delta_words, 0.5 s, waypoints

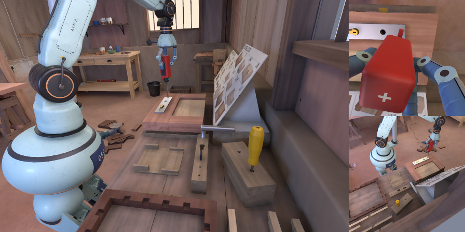R -41 168 991, -1 100 0, 63 0 78, 27, tips 0 -47 146, 11 3 147, 3 5 143. Base. Camera 417, -2 42 91, 100 6 0

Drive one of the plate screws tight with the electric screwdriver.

R left 3 up 1 away 2 ccw 6 open 8t500533491i461482466m523480474
